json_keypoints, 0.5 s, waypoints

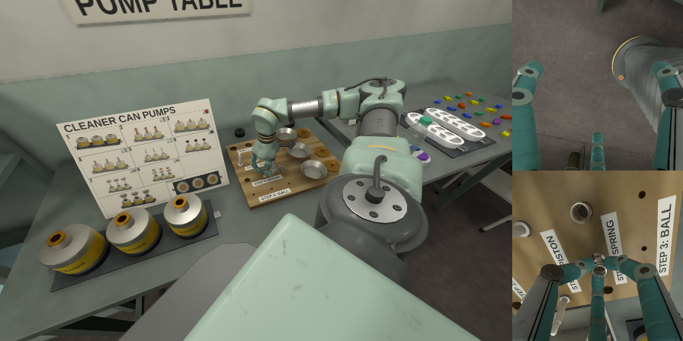R 358 -457 34, 0 0 -100, -27 96 0, 15, tips 0 -13 147, 15 9 147, -13 8 147. L 301 383 188, 0 0 -100, 33 -95 0, 142, tips 0 82 147, 71 -41 147, -71 -41 147. Base. Head -50 48. Camera 74 -61 567, 43 -52 -74, -77 -64 0
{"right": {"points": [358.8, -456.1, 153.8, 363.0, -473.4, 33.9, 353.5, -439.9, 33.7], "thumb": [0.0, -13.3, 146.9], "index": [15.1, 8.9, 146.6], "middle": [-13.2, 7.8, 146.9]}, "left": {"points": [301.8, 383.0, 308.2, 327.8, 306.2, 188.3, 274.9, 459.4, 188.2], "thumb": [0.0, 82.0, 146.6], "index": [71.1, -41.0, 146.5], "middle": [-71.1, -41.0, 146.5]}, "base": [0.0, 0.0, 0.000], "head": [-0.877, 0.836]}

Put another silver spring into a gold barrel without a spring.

{"right": {"points": [358.4, -454.9, 168.3, 360.7, -465.1, 48.3, 355.2, -445.9, 48.2], "thumb": [0.0, -5.6, 143.0], "index": [4.4, 2.1, 140.9], "middle": [-2.8, 0.8, 140.6]}, "left": {"points": [301.9, 382.9, 308.2, 327.9, 306.1, 188.3, 275.0, 459.3, 188.2]}}
